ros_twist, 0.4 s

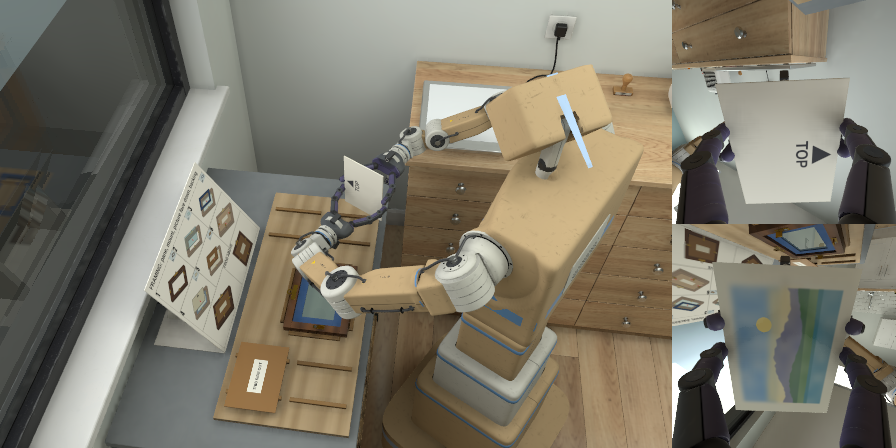R 472 9 201, 0 100 0, -100 0 1, 123, tips 0 -70 147, 0 69 147. L 471 20 169, 1 -100 1, 100 1 0, 121, tips 0 69 147, 0 -68 147. Base. Camera -255 993 1531, 41 -49 -77, -78 -62 -3

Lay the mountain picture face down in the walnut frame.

right_twist: {linear: {x: -0.001, y: -0.022, z: 0.001}, angular: {x: 0.00, y: 0.00, z: 0.00}}
right_gripper: {position: 0.126}
right_thumb: {thumb_x: 0.000, thumb_y: -0.007, thumb_z: 0.000}
right_index: {index_x: 0.000, index_y: 0.008, index_z: -0.003}
left_twist: {linear: {x: 0.000, y: 0.000, z: 0.000}, angular: {x: 0.00, y: 0.00, z: 0.00}}
left_gripper: {position: 0.106}
left_thumb: {thumb_x: 0.000, thumb_y: 0.000, thumb_z: 0.000}
left_index: {index_x: 0.000, index_y: 0.000, index_z: 0.000}
cmd_vel: {linear: {x: 0.000, y: 0.000}, angular: {z: 0.000}}
